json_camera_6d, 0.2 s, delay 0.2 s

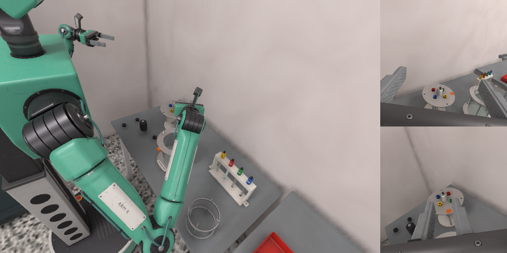R -13 -104 786, -9 -44 90, 99 9 14, 26. L -454 -470 990, 98 18 8, -6 65 -76, 110. Base. Camera 895, 12 -73 -67
{"right": {"position": [-0.013, -0.104, 0.786], "rotation": [0.136, -0.896, -0.422, 0.987, 0.085, 0.136], "gripper": 0.026}, "left": {"position": [-0.454, -0.470, 0.990], "rotation": [0.188, -0.738, -0.648, -0.058, 0.650, -0.758], "gripper": 0.110}, "base": [0.000, 0.000, 0.000]}

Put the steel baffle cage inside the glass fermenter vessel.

{"right": {"position": [0.015, -0.007, 0.775], "rotation": [0.170, -0.947, -0.273, 0.985, 0.170, 0.022], "gripper": 0.026}, "left": {"position": [-0.454, -0.470, 0.990], "rotation": [0.188, -0.738, -0.648, -0.057, 0.651, -0.757], "gripper": 0.110}, "base": [0.000, 0.000, 0.000]}
